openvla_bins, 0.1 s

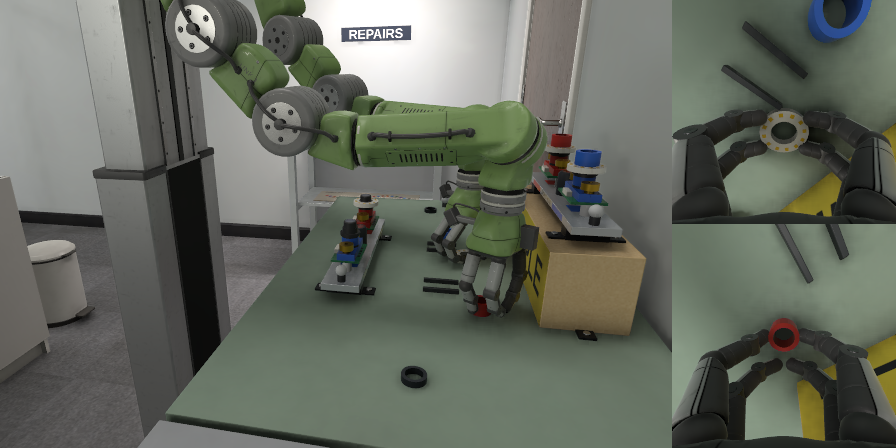R 236 121 699, 1 95 32, 71 -24 66, 28, tips 18 -22 146, 18 22 146, -18 10 142, -18 -10 142. L 260 70 916, 2 95 33, 92 -15 36, 35, tips 18 26 130, 18 -24 130, -18 -26 130, -18 24 130. Base. Camera 366, -2 -95 -33

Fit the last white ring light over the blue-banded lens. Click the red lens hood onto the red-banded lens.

128 128 128 128 128 128 26 128 130 127 128 125 127 128 127 128 128 129 128 128 128 128 128 128 128 40 128 128 128 128 128 128 128 128 128 128 128 128 128 128 128
